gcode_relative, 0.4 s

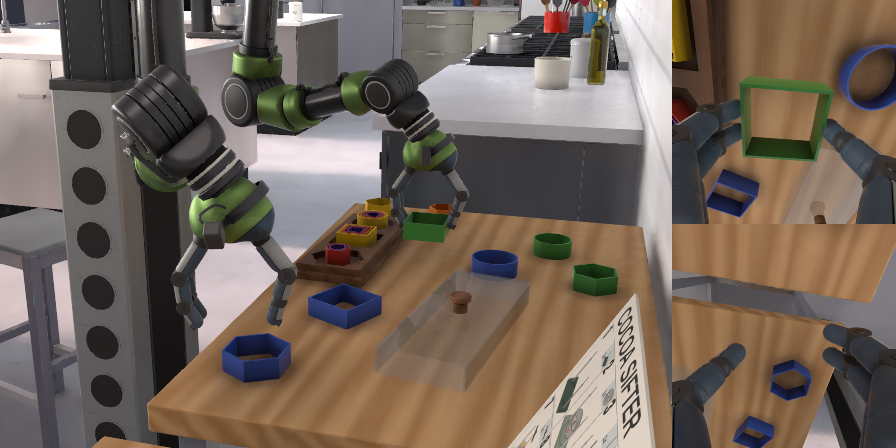R 290 -472 967, 0 1 -100, -96 -26 0, 68, tips 0 -43 145, 12 42 147, -12 42 147. L 395 102 921, 0 0 -100, 100 1 0, 65, tips 0 41 145, 12 -42 147, -12 -42 147. Base. Camera 653 -1268 1336, -28 91 -29, 96 30 0

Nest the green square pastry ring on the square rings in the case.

T1 G91 G1 X-0.2 Y0.3 Z0.2 A0.0 B0.0 C0.0 S68.9
T2 G91 G1 X-84.5 Y38.4 Z-7.0 A0.1 B0.2 C-1.3 S50.5
